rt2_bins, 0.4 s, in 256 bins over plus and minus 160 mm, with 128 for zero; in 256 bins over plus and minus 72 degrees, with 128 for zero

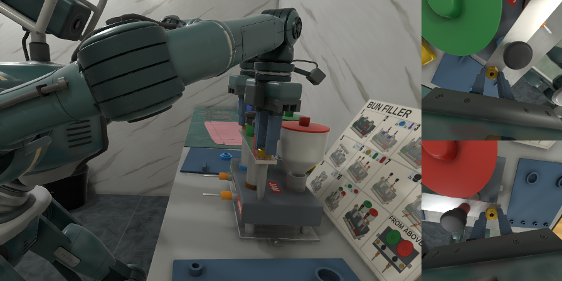R 510 -127 190, 0 -1 -100, 39 -92 0, 25. L 509 105 192, 0 2 -100, -93 -37 -1, 25. Base. Camera 394 -632 330, 2 97 -26, 100 -1 5

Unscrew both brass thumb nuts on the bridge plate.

0 128 128 128 128 128 120 210 128 128 128 128 128 119 210 128 128 128
